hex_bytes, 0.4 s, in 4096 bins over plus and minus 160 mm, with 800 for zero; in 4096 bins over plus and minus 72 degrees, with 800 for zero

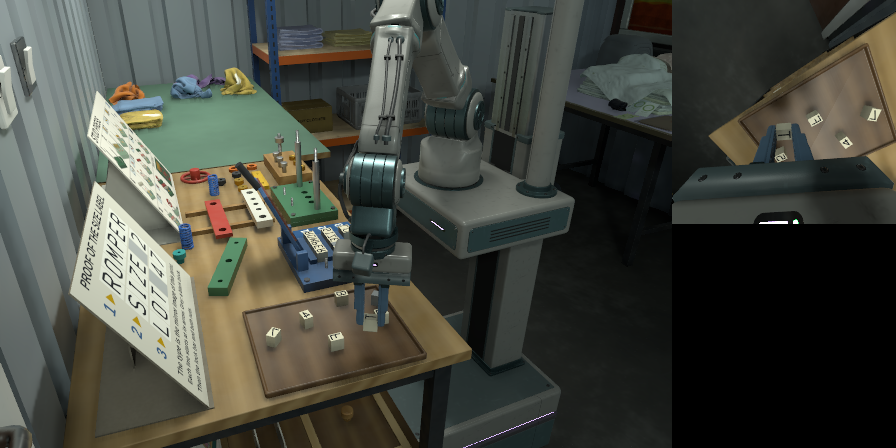R 47 492 647, -1 100 -1, -99 -1 13, 21. Base. Camera 569, -1 46 89, 100 1 0

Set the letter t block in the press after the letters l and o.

2CE912735802800701FFF800800800
